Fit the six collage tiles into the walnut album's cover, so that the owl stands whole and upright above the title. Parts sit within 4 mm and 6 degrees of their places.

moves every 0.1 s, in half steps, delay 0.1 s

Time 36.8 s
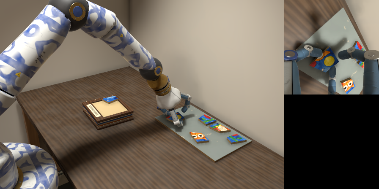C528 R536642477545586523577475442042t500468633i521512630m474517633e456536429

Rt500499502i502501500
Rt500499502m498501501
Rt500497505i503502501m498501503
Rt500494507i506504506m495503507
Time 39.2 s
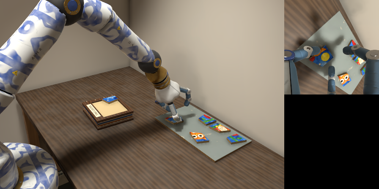C528 R535636476545586523577475442059t500462639i532519639m467519640e454533426

R500498500494498508500t500502500i499499500m502499500
R497496500487496518500t500505498i495497498m506497498
R496498498481494532500t500501500i499499500m501500500
R493500496478492540500t500503499i497498499m503498499
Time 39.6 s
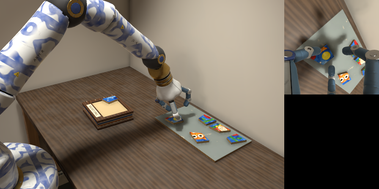C528 R535635476536591518580479445053t500465638i530517638m470517639e456534426

R493502496476490542500t500504498i496497498m504497498
R493506496478490540500t500504498m505497498
R494510497484492532500t500497500i503502500m497502499
R496512498491496522500
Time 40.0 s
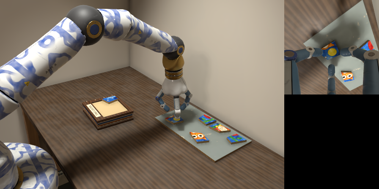C528 R532636475508600503588495452045t500469637i526515637m474515637e466545426

R496508498494498511500i505503501
R499502499m498501500
Rt500500499
hold
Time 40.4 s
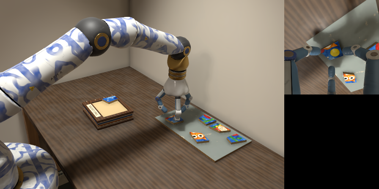C528 R531637475500600500589500454056t500464638i531518638m469518637e470552428

R500502500
R501508501
R500516503t500500501
R500522503
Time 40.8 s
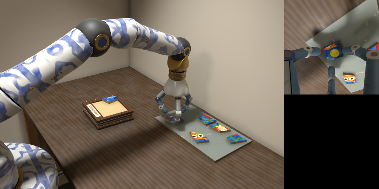C528 R532638475500600500589500454056t500464637i531518638m469518637e470553428

R500524500t500502499i498499498m502499498
R500518500i497499499m503498499
R500512500i499499498m502499498
R500506500t500501499i499500500m501500500
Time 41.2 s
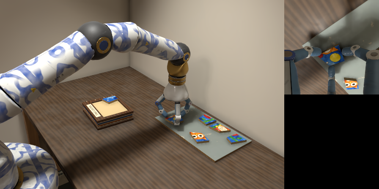C528 R532643475500600500589500454051t500466636i529517636m471517636e470555429

R500504500t500502500i497498499m503498499
Ri496498498m504498498
Rt500500499i500500497m500500497
Rt500500499i501501500m499501500
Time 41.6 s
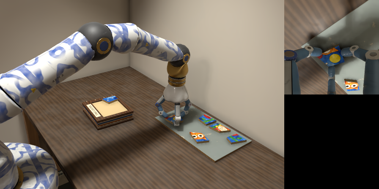C528 R532643475500600500589500454048t500467636i527516635m473516635e471556429

Rt500502498i499499500m501499500
Rt500505497i495497498m505497498
R501494499
R501488499t500503499i497498498m504498498
R500480500t500503499i498499499m504497498
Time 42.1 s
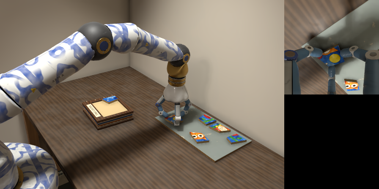C528 R532643475500600500589500454045t500469634i526515633m474516634e471555429

R500476500m503496498
R499482499
hold
hold
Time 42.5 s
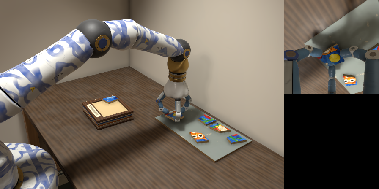C528 R532639475500600500589500454045t500469634i526515633m474516634e470554428

hold
R493484501500498500500
R483466502
R464450506
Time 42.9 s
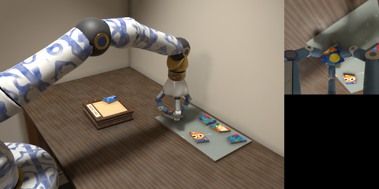C528 R531637475500600500589500454045t500468634i526515633m474516634e469552428

R446444510
R426448512501498501500
R411456513
R401470514500498500500t500504498m503495498
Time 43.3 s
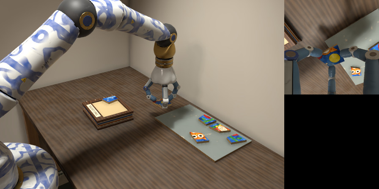C528 R518626477501600501589500455045t500468634i526514633m474516634e462540427

R396484516501498499500
R396500516
R398512514500498500500
R411524513
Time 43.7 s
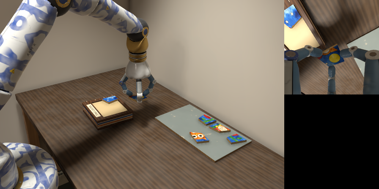C528 R496624481502600502590499456045t500468634i525515633m474516634e448527425

R429532509e480490502
R455532507501498501500
R474526505
R487514501
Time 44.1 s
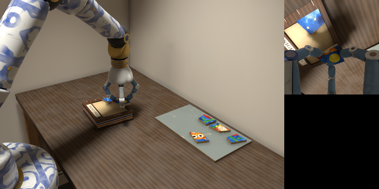C528 R483631483503600503590499457045t500468634i525515633m474516634e443525425

Ri499500500m503494498
hold
hold
R496502501497498500500
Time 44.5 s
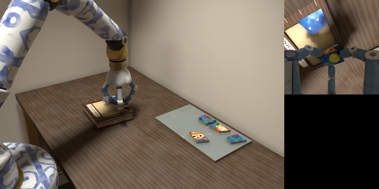C528 R482632483502600503590499457045t500468634i525515633m473515634e443525426

R494506500i498498499m503495498
R494516500
R499524499499500499500
R500522500
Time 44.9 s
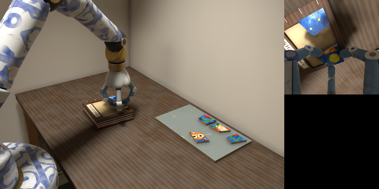C528 R481634483502600501591498458045t500468634i525515633m473515634e443525427

R500512500
R501504499
R501502499
hold
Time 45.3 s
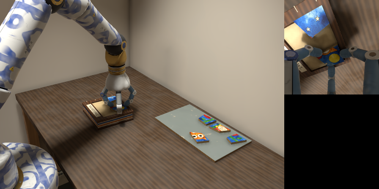C528 R481637483503600501591498458045t500468634i525515633m473515634e443527428

hold
hold
R503500500500498500500
R507500499t500503498i499499499m502497498
R504500499500498500500t500501500i499500500m501499500
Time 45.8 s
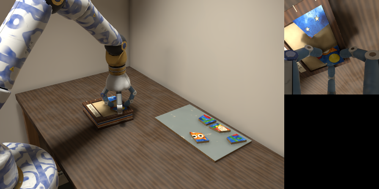C528 R482637483503600501591498459045t500468634i525515633m473515634e443527428

R501498499t500500501i500501500m499500501
Rt500499501i501501500m499501502
R501500499t500498502i503501500m498502503
Rt500498503i503501500m498501503
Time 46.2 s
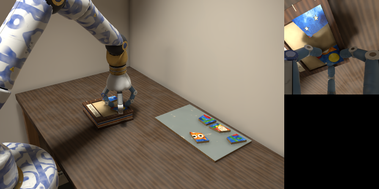C528 R482637483503600501591498459046t500467635i525515633m472515635e444527428

Ri502501500
Rm497502503
Rm497503503
hold
Rm496504503
R500502500t500501499
R500500500m495504503
R500498500t500500499m495504503
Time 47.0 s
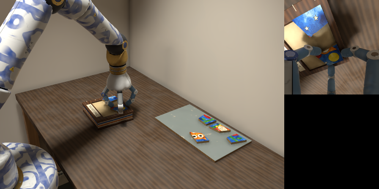C528 R482636483503600501591498459049t500466638i527516633m472515636e444527428

R501496499m495504503
R501494499
R500490500
R497480500m500500499
